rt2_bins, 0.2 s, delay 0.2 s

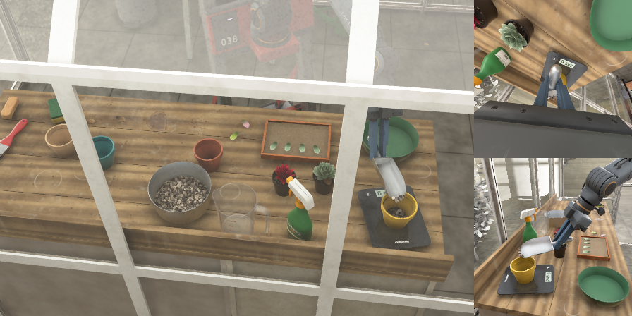R 817 -6 156, 50 -21 -84, 12 98 -17, 17. Camera 1729 -769 1522, -60 22 -77, 38 92 -4

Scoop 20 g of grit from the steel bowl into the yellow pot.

0 129 137 127 141 117 114 255
